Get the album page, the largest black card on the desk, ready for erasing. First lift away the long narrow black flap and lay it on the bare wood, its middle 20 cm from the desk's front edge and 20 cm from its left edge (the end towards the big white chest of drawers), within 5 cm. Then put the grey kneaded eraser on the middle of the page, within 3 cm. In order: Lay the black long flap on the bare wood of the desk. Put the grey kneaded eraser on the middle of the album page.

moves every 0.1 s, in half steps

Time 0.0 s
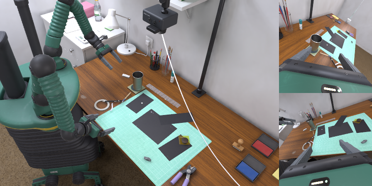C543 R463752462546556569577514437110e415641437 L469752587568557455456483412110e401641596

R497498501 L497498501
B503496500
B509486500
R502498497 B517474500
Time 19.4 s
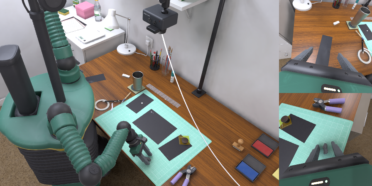C543 R523800437551585487475500403041e459728375 L402771603556580522537500407099e381643571

R498498499
hold
hold
hold
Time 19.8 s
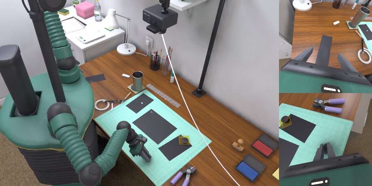C543 R523800437551585487475500403015e459728375 L402771603556580522537500407099e381643571

R499484502
R501468505
R503456514
R504454521
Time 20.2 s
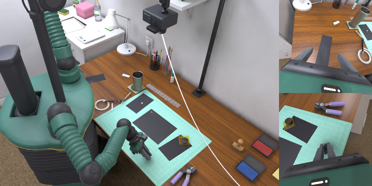C543 R523796437551585487475500403015e460726375 L402771603556580522537500407099e381643571

R504460521
R502470515
R502484508
hold
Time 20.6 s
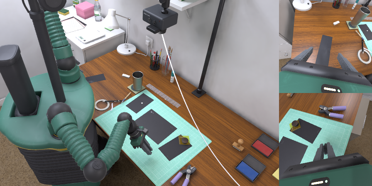C543 R524789441551585487475500403015e464724377 L402771603556580522537500407099e381643571

hold
hold
R503498523500494500500
R509498552500488500500e530510527
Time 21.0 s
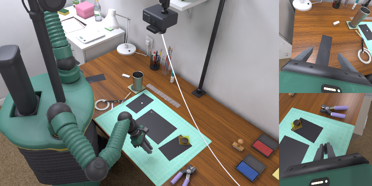C543 R525789445551585488478500402014e465724378 L402771603556580522537500407099e381643571

R514500578501482498500e544514547
R517502596501478498500e553510560
R518500606501476498500e557506569
R519500609501476498500e553506571
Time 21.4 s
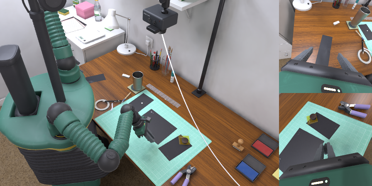C543 R528790462553585495491500400014e476726390 L402771603556580522537500407099e381643571

R519500609501476498500e547506573
R519500609501476498500e544504575
R519502609501476498500e538504576
R517504604501478498500
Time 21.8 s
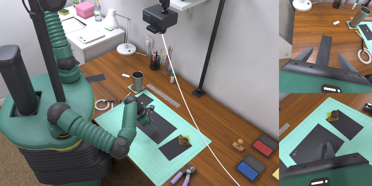C543 R533791488553585505510500400014e486727406 L402771603556580522537500407099e381643571

R513518583501480498500
R508534554501486498500
R503538525502492497500
R501530505
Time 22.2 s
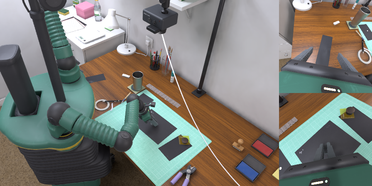C543 R535798499553584509518499402014e489729416 L402772603556580522537500407099e381643571

R500516496
hold
hold
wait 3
R497496498
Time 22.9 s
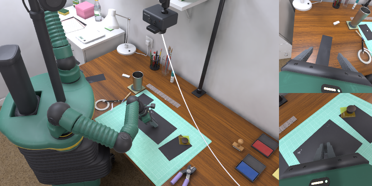C543 R535800499553584510519500402014e488730415 L402772603556580522537500407099e381643571

hold
R499496497
R499496497
hold
R498496499500500500522
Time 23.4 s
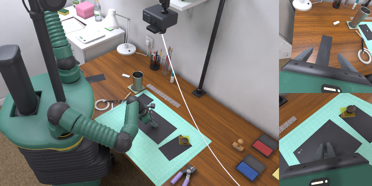C543 R535799498553584510519500402014e488730415 L402772603556580522537500407099e381643571

hold
hold
hold
R499494497
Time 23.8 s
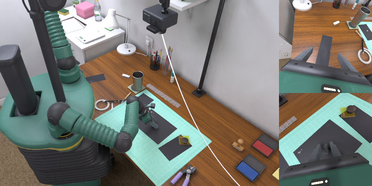C543 R535799499553584510519500402036e488730415 L402772603556580522537500407099e381643571

R498474496
R495448492
R490424482
R484410469e497462466
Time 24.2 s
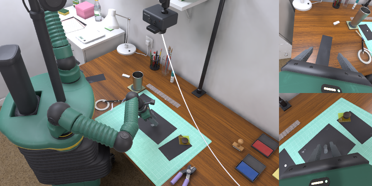C543 R534790497553584510519500402036e489725413 L402772603556580522537500407099e381643571

R478408454e491460453
R474416450e488460451
R477436456e488470462
R484456469
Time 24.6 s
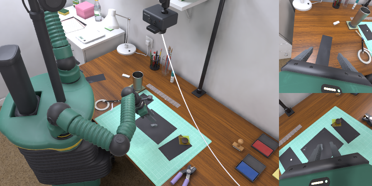C543 R530773488554584510519500402036e486718403 L402771603556580522537500407099e381643571

R491476483
hold
hold
hold
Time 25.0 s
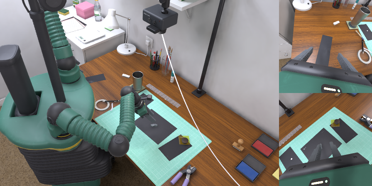C543 R529771486553584510519500402036e486717402 L402772603556580522537500407099e381643571

hold
hold
hold
hold
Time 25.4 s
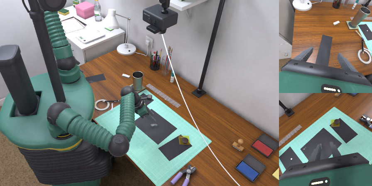C543 R529771486553584510519500402036e486717402 L402772603556580522537500407099e381643571

hold
hold
hold
hold
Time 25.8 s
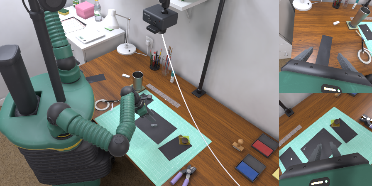C543 R529771486553584510519500402036e486717402 L402772603556580522537500407099e381643571

done
